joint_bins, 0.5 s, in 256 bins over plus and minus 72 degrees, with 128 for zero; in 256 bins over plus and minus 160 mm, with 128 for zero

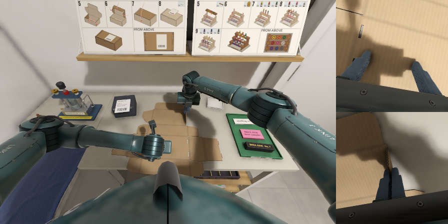R joints 74 12 -86 50 -105 78 -137, 599 -103 46, 6 -1 -100, -6 -100 0, 3. L joints 63 25 -100 115 -150 84 -84, 394 40 18, 47 -2 -88, -4 -100 0, 80. Torso joints 455. Base. Head 0 46. Camera 108 -1 544, 70 0 -72, 0 -100 0

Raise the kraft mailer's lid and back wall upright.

131 147 127 175 110 126 158 0 128 128 128 128 128 128 128 184 128 128 128 128 128 128
